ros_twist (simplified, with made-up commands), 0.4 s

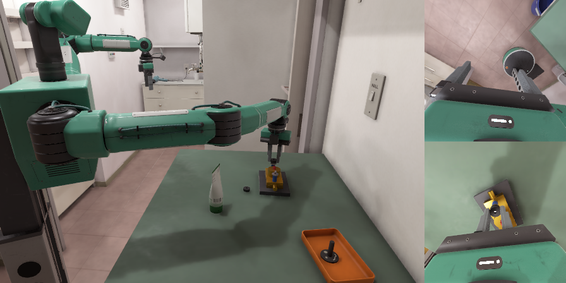R 786 -128 1097, -1 0 -100, 69 -72 0, 23. L 418 525 1319, 0 0 -100, 0 -100 0, 110. Base. Camera 189 -931 1546, 35 86 -36, 92 -38 -1

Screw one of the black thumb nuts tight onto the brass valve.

right_twist: {linear: {x: 0.000, y: -0.002, z: 0.000}, angular: {x: -0.01, y: -0.01, z: -2.03}}
right_gripper: {position: 0.000}
left_twist: {linear: {x: 0.000, y: 0.000, z: 0.000}, angular: {x: 0.00, y: 0.00, z: 0.00}}
left_gripper: {position: 0.110}
cmd_vel: {linear: {x: 0.000, y: 0.000}, angular: {z: 0.000}}
